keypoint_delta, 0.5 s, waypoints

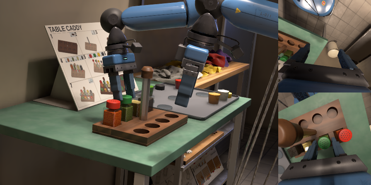R -18 325 1334, 23 96 -19, -62 0 -78, 48. L 127 247 1061, -17 98 3, -20 0 -98, 94. Base. Camera 422, 2 23 97, 100 -8 0

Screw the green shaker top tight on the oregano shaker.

R494500461446500580578500560 L500501499499500501501499501 B500500500
